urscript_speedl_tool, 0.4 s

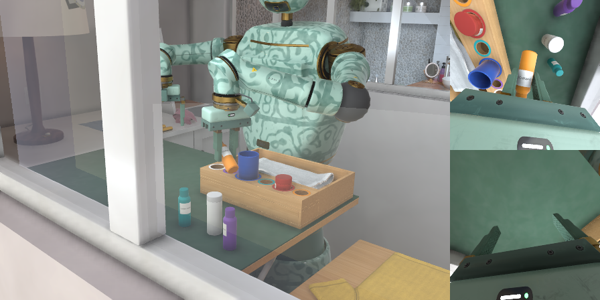R -198 367 1482, 0 100 0, 100 0 9, 110. L 4 349 1081, -2 100 4, -88 0 -48, 29. Base. Camera 517, 0 30 95, 100 -1 0

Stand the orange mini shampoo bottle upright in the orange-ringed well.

speedl(in_tool([0.000, 0.000, 0.000, 0.00, 0.00, 0.00]), a=5) # right
rq_move(1) # right
speedl(in_tool([0.078, -0.072, -0.012, -0.05, -0.55, -0.29]), a=5) # left
rq_move(198) # left
set_base([0.000, 0.000, 0.000])
